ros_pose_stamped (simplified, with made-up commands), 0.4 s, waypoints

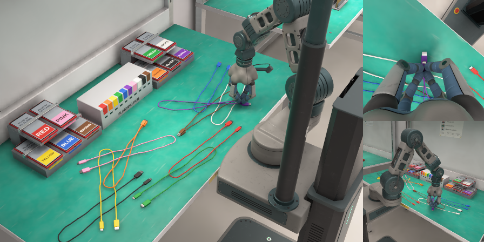R 326 -272 33, 0 0 -100, 20 98 0, 5, tips 0 -12 156, 16 0 156, 0 12 156, -11 0 155. Base. Camera -368 1107 1201, 44 -63 -64, -82 -58 0
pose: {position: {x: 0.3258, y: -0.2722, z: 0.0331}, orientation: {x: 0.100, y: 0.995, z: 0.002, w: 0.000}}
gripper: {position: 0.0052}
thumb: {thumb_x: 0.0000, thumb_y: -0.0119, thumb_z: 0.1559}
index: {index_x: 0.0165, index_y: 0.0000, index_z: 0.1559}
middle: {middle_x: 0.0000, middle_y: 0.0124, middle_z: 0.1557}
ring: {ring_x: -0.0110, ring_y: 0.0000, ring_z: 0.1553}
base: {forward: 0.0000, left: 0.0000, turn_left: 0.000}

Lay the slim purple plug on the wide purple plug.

pose: {position: {x: 0.3138, y: -0.2794, z: 0.0242}, orientation: {x: 0.101, y: 0.995, z: 0.002, w: 0.000}}
gripper: {position: 0.0000}
thumb: {thumb_x: 0.0000, thumb_y: -0.0040, thumb_z: 0.1518}
index: {index_x: 0.0025, index_y: 0.0000, index_z: 0.1487}
middle: {middle_x: 0.0000, middle_y: -0.0006, middle_z: 0.1486}
ring: {ring_x: 0.0019, ring_y: 0.0000, ring_z: 0.1482}
base: {forward: 0.0001, left: 0.0000, turn_left: 0.000}
